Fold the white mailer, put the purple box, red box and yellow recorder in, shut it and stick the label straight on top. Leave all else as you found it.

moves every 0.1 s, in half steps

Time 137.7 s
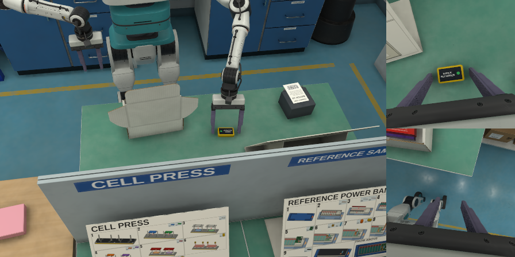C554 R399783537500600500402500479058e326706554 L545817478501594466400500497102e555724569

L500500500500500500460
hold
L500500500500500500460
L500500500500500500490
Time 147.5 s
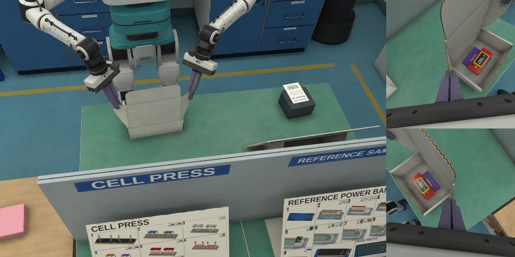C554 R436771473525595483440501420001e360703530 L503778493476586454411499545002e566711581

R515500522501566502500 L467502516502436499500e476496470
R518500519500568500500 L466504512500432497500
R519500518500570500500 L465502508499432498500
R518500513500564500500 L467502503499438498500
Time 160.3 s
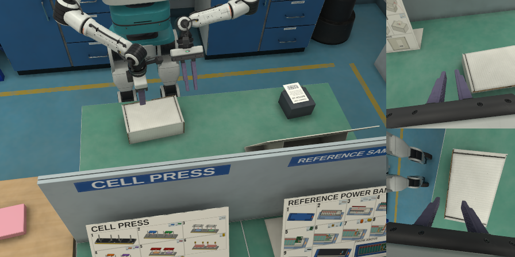C554 R454784499497599513524514404060e392701526 L507781506516577438403500476024e565722579

R500488500
hold
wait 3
R500502500
hold
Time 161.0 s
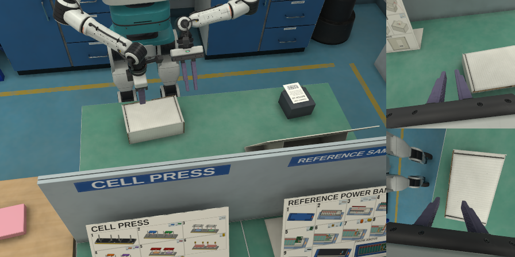C554 R454784499497599514524514404060e392701526 L507781506516577438403500476024e565722579

R500502500
hold
hold
R485496481500508500460
R473492463500520500460
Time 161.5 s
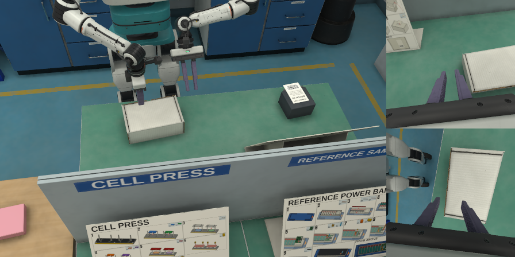C554 R452783496498599514520514403056e392701526 L507781506516577438403500476024e565722579

R464490452500542500460e482498499
R463488450500562500460e480492501
R465484453500570500476
R469486458500572500500
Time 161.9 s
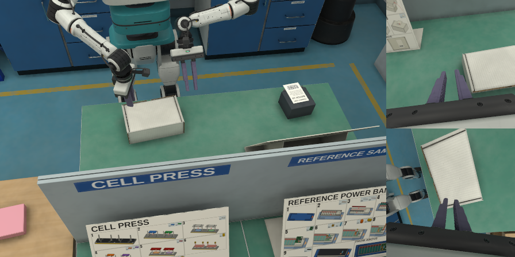C554 R445781486504599514475514404005e387700526 L507781506516577438403500476024e565722579

R473488463500574500500
R474490464500574500500e478492502
R474488464500572500500e483486504
R474488464500572500500e483488504
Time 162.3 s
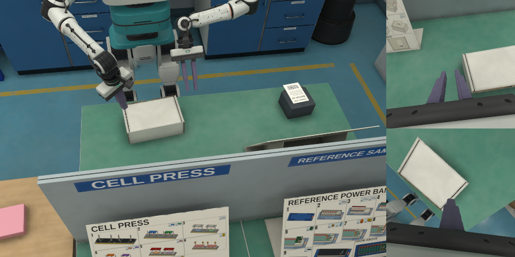C554 R439778478511599510428514432000e383699527 L507781506516577438403500476024e565722579

R473488463500574500500e484490503
R470488460500572500500e488490502
R469492458500566500500
R473502463500556500500
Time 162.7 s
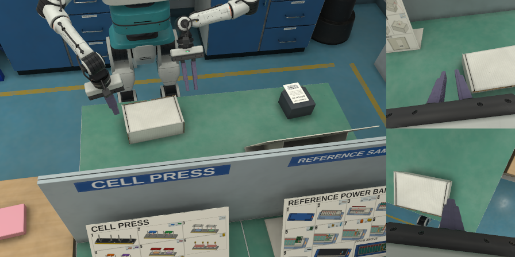C554 R433776470514599503404514476000e380697527 L507781506516577438403500476024e565722579

R480520475500536500500e488524494
R489530486500516500500
R495522494
hold
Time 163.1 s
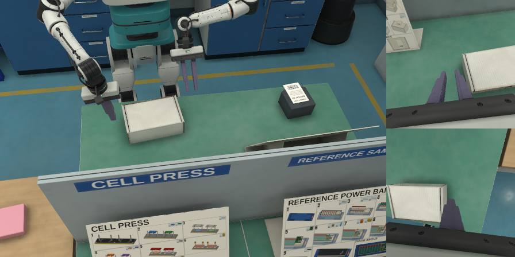C554 R430781467515599502402515488000e378701526 L507781506516577438403500476024e565722579

hold
hold
R500502500 B500500501
B496500511
B490500528
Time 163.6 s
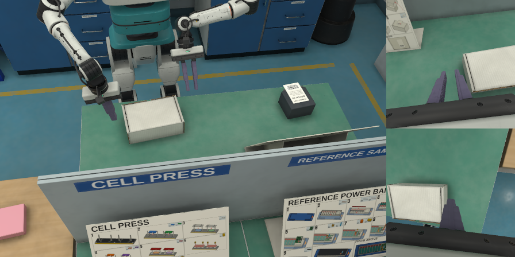C554 R432781467515599502402515487000e379701526 L508781507516577438403501475024e565722581

R504498502 B485499542
L504498505 B484499545
B487500536
B494500518
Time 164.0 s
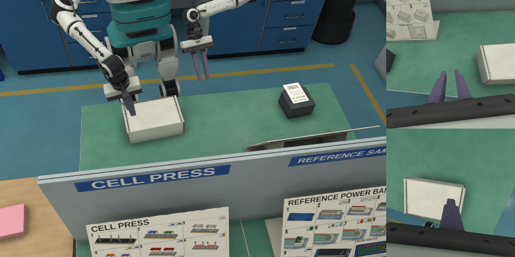C554 R450781474514599504404514475000e391701525 L521780522524577440407500464024e568722602

R496502498500502500500 L496502495
hold
hold
hold
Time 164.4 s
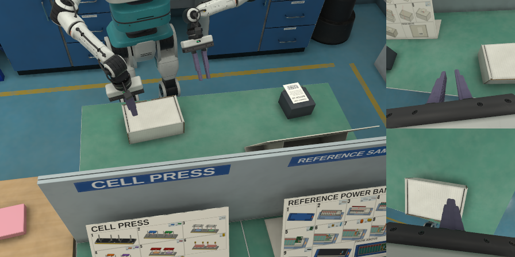C554 R451781473514599504404514475000e391701525 L521781522524577441407500463024e568722603

hold
hold
hold
hold
L525502506500500500516
